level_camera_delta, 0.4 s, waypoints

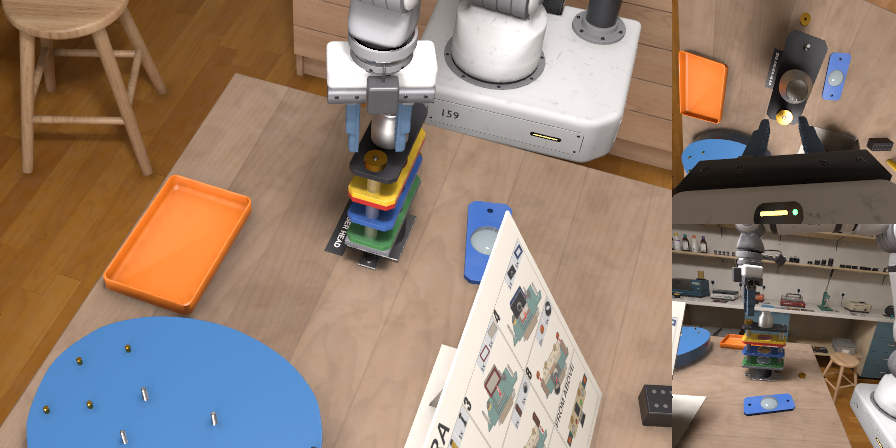R 57 787 787, 0 100 0, 100 0 3, 40. Camera 1011, 1 76 64, 100 -2 0

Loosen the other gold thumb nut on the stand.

R501526500500499500495
